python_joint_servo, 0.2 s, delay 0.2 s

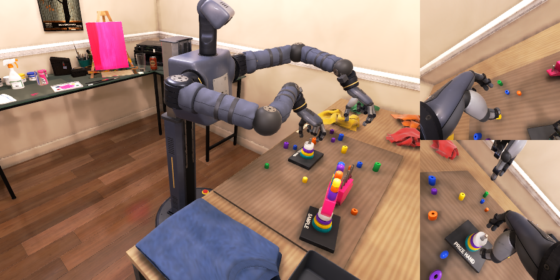R joints 84 -1 -90 96 44 -93 92, 492 134 907, 5 1 -100, 100 6 5, 52, tips 15 13 124, 24 79 125, 6 80 126, -10 41 61, -22 40 55. L joints 103 49 -100 93 75 -59 52, 642 223 989, 0 -12 -99, -100 1 -1, 52, tips 15 -14 125, 24 -81 125, 6 -81 125, -10 -40 65, -21 -39 59. Torso joints 631. Base. Camera 627 -922 1458, -45 73 -51, 85 53 1
right.servo_j([1.459, -0.018, -1.571, 1.676, 0.764, -1.616, 1.608])
right.gripper.move(0.052)
right.move_thumb(0.015, 0.013, 0.124)
right.move_index(0.024, 0.079, 0.125)
right.move_middle(0.006, 0.080, 0.126)
right.move_ring(-0.010, 0.041, 0.061)
right.move_little(-0.022, 0.040, 0.055)
left.servo_j([1.795, 0.849, -1.741, 1.616, 1.310, -1.029, 0.899])
left.gripper.move(0.052)
left.move_thumb(0.015, -0.014, 0.125)
left.move_index(0.024, -0.081, 0.125)
left.move_middle(0.006, -0.081, 0.125)
left.move_ring(-0.010, -0.040, 0.065)
left.move_little(-0.021, -0.039, 0.059)
torso.move(0.631)
base.move(0.000, 0.000, 0.000)

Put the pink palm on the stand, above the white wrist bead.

right.servo_j([1.484, 0.121, -1.532, 1.849, 0.817, -1.473, 1.384])
right.gripper.move(0.053)
right.move_index(0.024, 0.080, 0.125)
right.move_middle(0.006, 0.081, 0.125)
right.move_ring(-0.010, 0.041, 0.063)
right.move_little(-0.021, 0.039, 0.058)
left.servo_j([1.720, 0.684, -1.691, 1.566, 1.282, -0.961, 1.001])
left.gripper.move(0.058)
left.move_thumb(0.015, -0.011, 0.125)
left.move_index(0.024, -0.083, 0.125)
left.move_middle(0.006, -0.084, 0.125)
left.move_ring(-0.010, -0.041, 0.066)
left.move_little(-0.021, -0.039, 0.060)
